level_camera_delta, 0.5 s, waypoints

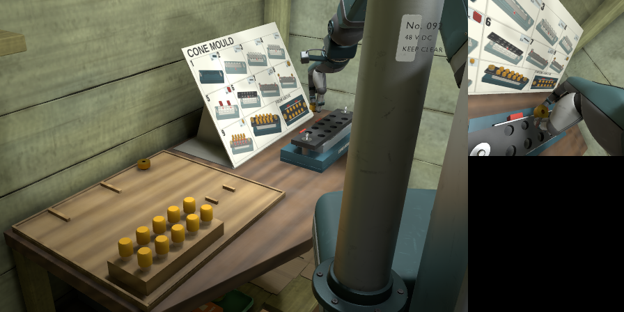R 206 393 1095, 0 100 -1, -13 1 99, 13, tips 15 27 124, 16 66 125, 7 45 63. Base. Camera 515, 0 44 90, 100 -1 0

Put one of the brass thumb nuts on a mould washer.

R591491586501515500487t502515496i502485496m500499500 B500500500
